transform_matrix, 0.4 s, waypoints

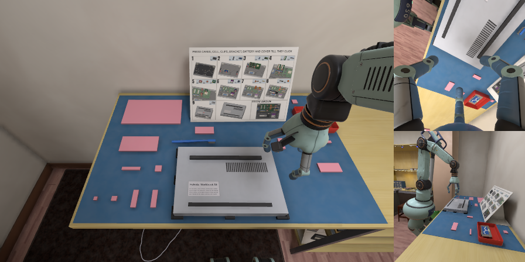R 313 -32 201, 1 0 -100, 100 -1 1, 89, tips 0 -53 147, 45 26 147, -46 27 147. Base. Head 0 52. Camera 50 210 648, 62 0 -79, 0 -100 0
matrix: 0.007 1.000 0.005 0.313 1.000 -0.007 -0.002 -0.032 -0.002 0.005 -1.000 0.201; gripper: 0.089; thumb: 0.000 -0.053 0.147; index: 0.045 0.026 0.147; middle: -0.046 0.027 0.147
base: 0.000 0.000 0.000
head: -0.001 0.908

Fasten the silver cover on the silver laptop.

done
